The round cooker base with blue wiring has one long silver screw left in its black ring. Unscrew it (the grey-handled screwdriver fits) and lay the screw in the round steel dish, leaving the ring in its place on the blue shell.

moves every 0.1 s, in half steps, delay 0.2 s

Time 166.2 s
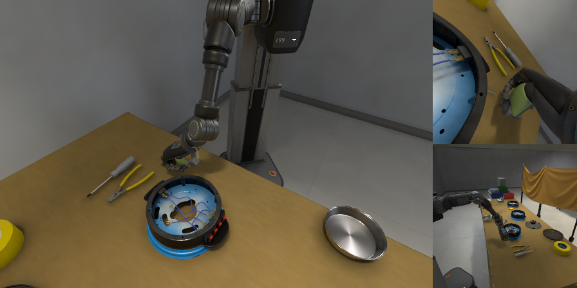C541 R466637371503600499404504528000t518542597i523555595m507550565r488547558l474545554e506529411

R490520495496488486500t500499500i499503501m500500502r500499502l500500501
R486526492495488484500t500496500i499507502r500499503
R489526493496490486500t500495500i499508502m500500502r500499504l500499504
R495520496r500500503
R500514500499496498500m500500504
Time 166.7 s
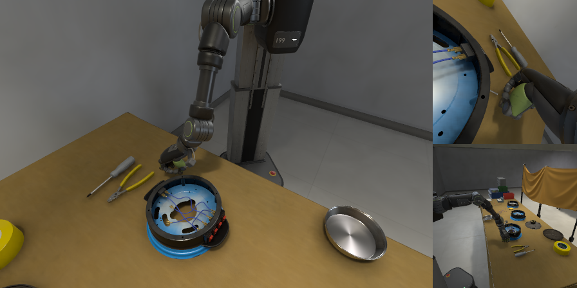C541 R464641370510599498403511523000t518541597i522558596m507550567r488546560l474545555e502532412

R503506501
hold
hold
R501498502
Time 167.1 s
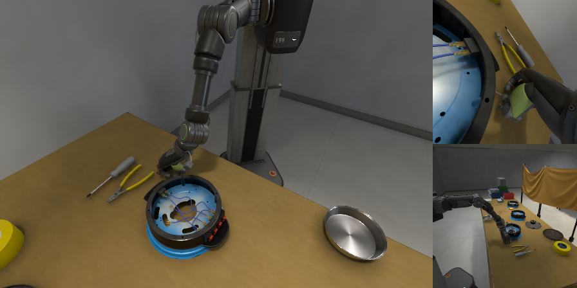C541 R463644369514599497403514520004t518537597i521564597m507550570r488546563l474544558e501535413

R501502502
R501506502
R501508502
R501506502
R501506502
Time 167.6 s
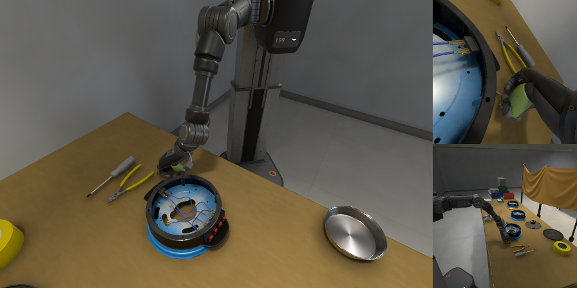C541 R463645369513599497403514519004t518537597i521564597m507550571r488546563l474544558e501535413

R503504501
R502506503
R502506503
R501498502
